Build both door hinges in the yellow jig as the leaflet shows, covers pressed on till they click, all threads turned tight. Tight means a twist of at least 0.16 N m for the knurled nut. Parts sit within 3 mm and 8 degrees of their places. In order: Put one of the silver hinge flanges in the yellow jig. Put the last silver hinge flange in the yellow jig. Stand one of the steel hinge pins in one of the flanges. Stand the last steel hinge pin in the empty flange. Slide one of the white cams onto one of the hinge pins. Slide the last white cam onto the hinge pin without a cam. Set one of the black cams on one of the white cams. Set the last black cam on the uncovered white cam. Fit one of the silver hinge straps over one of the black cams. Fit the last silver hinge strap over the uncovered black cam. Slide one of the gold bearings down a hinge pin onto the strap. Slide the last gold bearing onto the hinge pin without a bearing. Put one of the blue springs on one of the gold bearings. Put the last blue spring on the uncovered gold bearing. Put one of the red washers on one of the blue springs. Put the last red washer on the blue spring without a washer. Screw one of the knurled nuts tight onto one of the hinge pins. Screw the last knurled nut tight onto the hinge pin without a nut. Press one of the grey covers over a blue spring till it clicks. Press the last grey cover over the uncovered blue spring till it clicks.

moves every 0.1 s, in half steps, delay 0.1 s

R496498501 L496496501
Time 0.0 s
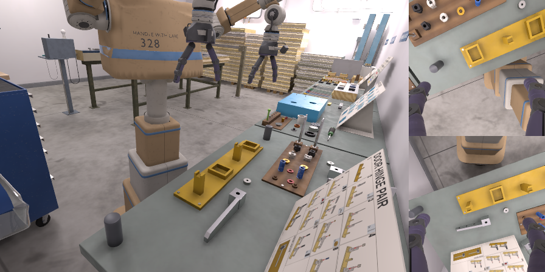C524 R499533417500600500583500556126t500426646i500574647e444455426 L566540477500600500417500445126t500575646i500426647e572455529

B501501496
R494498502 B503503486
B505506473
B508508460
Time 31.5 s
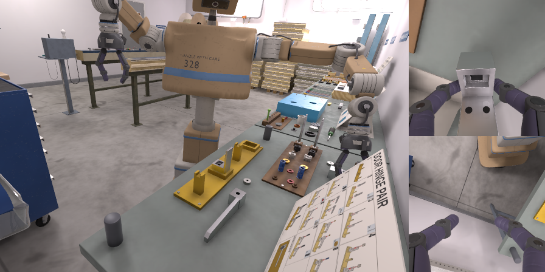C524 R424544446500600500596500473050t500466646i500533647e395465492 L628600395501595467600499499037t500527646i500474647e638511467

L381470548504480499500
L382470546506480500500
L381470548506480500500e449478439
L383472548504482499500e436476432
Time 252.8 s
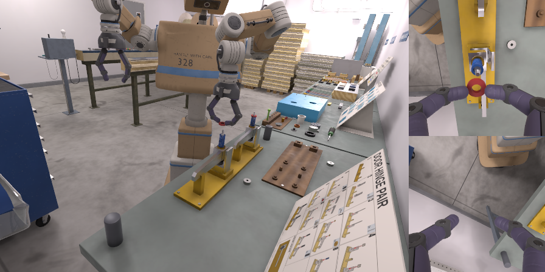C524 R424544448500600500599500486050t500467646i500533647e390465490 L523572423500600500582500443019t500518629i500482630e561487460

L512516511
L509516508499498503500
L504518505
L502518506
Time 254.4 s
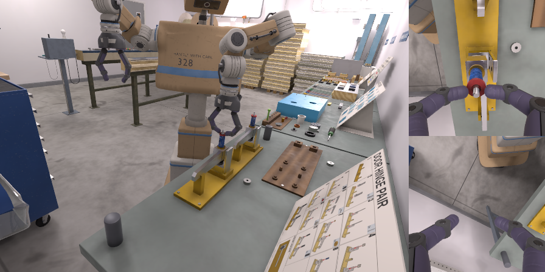C524 R424544448500600500599500486050t500467646i500533647e390465490 L524583424498600498582500443019t500518630i500482630e566493457

Lt500506501i500494500
Lt500509500i500492500
Lt500507501
hold
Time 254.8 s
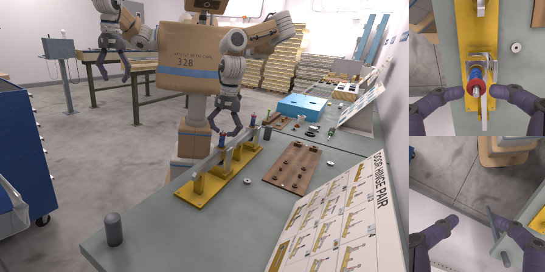C524 R424544448500600500599500486050t500467646i500533647e390465490 L524583424498600498582500443033t500525630i500476630e566493457

Lt500501500
hold
L501494504
L501482504
L503466503
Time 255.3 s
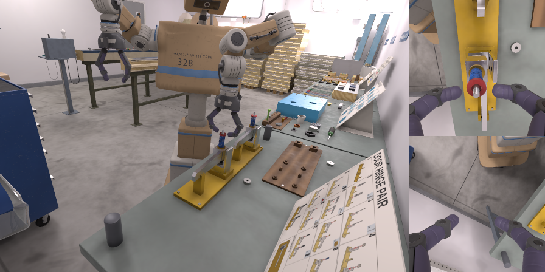C524 R424544447500600500599500486050t500467646i500533647e390465490 L524582424498600498582500443037t500527630i500473630e566493457

L503450503
L503438501
L509440501
L516450497500498500500
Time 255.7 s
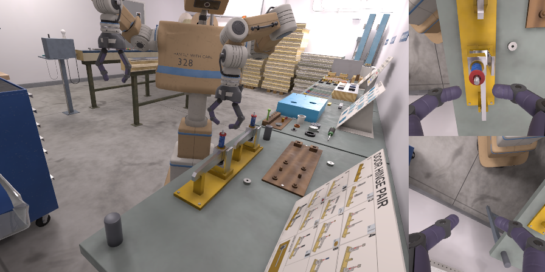C524 R424544448500600500599500486050t500467646i500533647e390465490 L524573424498600498582500443037t500527630i500473630e566487459

L527472493502492499500
L540492487502482499500
L553516481502470499500
L562534478502460499500
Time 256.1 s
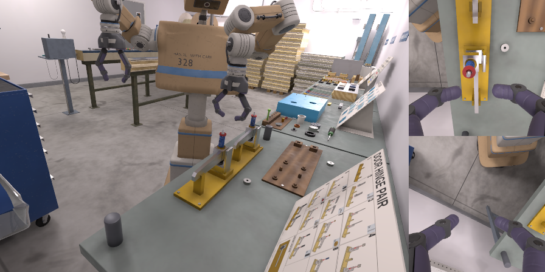C524 R424544448500600500599500486050t500467646i500533647e390465490 L529567422498600498585501448037t500527630i500473630e569484460

L564546477500452500500e530532490
L560552479500448500500
L553560483502448499500
L546564485502450499500
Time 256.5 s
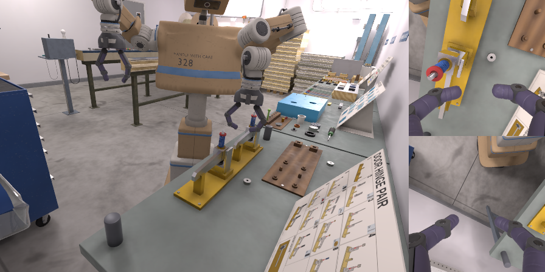C524 R424544447500600500599500486050t500467646i500533647e390465490 L542576417499600499598501478037t500527630i500473630e576490458

L536568488499456498500
L529578493499462498500
L518586496499478498500
L510590499498492501500
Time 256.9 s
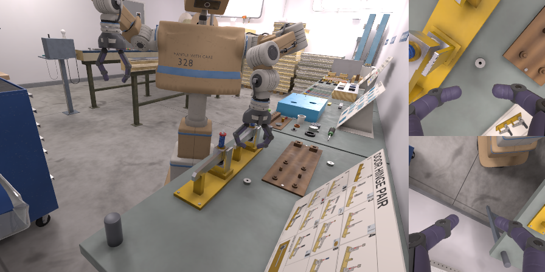C524 R424544447500600500599500486050t500467646i500533647e390465490 L550592414500600501599500511037t500527630i500473630e578502456

L507588502
L503576503
L501556502
L501540504
